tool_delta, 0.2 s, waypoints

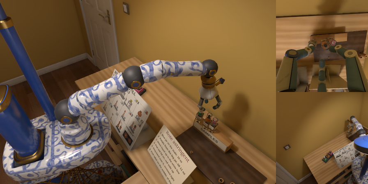R 336 736 684, 20 98 3, 3 3 -100, 45, tips 0 -30 146, 26 15 147, -26 15 146. Base. Camera 978, -3 68 74, 100 4 0

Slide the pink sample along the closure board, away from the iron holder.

R526530516498510521501t500500500i500500500m500500500 B500500500
